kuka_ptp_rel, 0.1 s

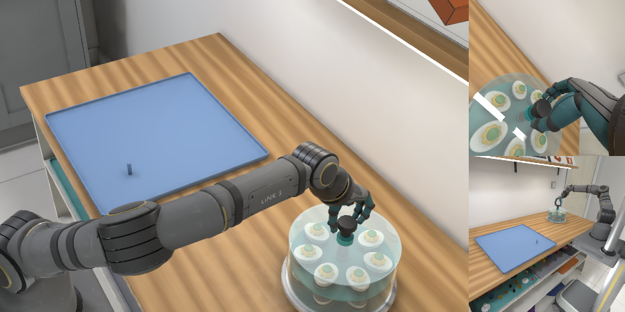R joints 62 58 74 78 -62 48 11, 608 -151 171, -2 -1 -100, 100 2 -2, 43, tips 13 11 105, 20 67 105, 6 67 105. Torso joints 587. Base. Camera 12 -769 1021, 38 67 -64, 87 -50 0

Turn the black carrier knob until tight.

PTP_REL {A1 -3.16, A2 4.11, A3 3.19, A4 -7.81, A5 2.46, A6 7.36, A7 -14.00}
GRIP(42.7)
